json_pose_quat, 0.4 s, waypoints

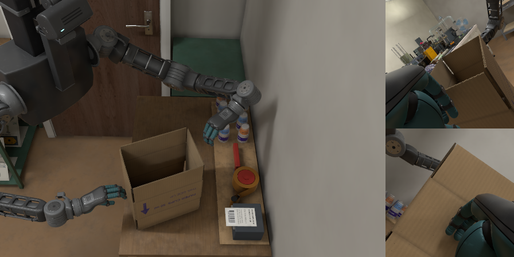R 420 -102 127, 35 66 -67, 32 58 75, 52, tips 15 13 125, 21 80 125, 4 81 125, -12 81 122. L 588 238 287, -6 -34 -94, 18 92 -35, 10, tips 15 -34 124, 21 -60 126, 4 -59 125, -12 -60 122. Base. Camera 1058 -551 1398, -37 54 -76, 79 61 5
{"right": {"position": [0.420, -0.102, 0.127], "rotation": [0.098, 0.226, 0.884, 0.397], "gripper": 0.052, "thumb": [0.015, 0.013, 0.125], "index": [0.021, 0.080, 0.125], "middle": [0.004, 0.081, 0.125], "ring": [-0.012, 0.081, 0.122]}, "left": {"position": [0.588, 0.238, 0.287], "rotation": [0.014, -0.094, -0.980, 0.176], "gripper": 0.010, "thumb": [0.015, -0.034, 0.124], "index": [0.021, -0.060, 0.126], "middle": [0.004, -0.059, 0.125], "ring": [-0.012, -0.060, 0.122]}, "base": [0.000, 0.000, 0.000]}

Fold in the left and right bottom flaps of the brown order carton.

{"right": {"position": [0.391, -0.153, 0.182], "rotation": [0.053, 0.246, 0.947, 0.201], "gripper": 0.096, "thumb": [0.015, -0.028, 0.114], "index": [0.021, 0.125, 0.111], "middle": [0.004, 0.124, 0.113], "ring": [-0.013, 0.126, 0.109]}, "left": {"thumb": [0.015, -0.034, 0.125], "ring": [-0.012, -0.061, 0.122]}}
